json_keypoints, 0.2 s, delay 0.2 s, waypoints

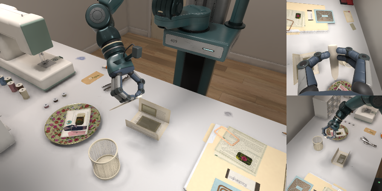R 589 49 976, 28 65 -70, 96 -15 25, 13, tips 0 -16 108, 10 11 109, -10 12 109. Camera 890 267 1309, -64 -41 -65, -54 84 0
{"arm": {"points": [555.2, -29.4, 1059.7, 573.6, 51.5, 971.5, 605.2, 46.5, 979.7], "thumb": [0.0, -16.2, 108.2], "index": [9.7, 10.7, 108.9], "middle": [-9.7, 11.8, 109.2]}}

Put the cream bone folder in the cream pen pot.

{"arm": {"points": [608.0, -27.0, 1063.1, 650.9, 60.2, 992.1, 668.7, 51.9, 995.4], "thumb": [0.0, -14.4, 107.0], "index": [9.7, 10.5, 109.3], "middle": [-9.7, 10.5, 109.0]}}
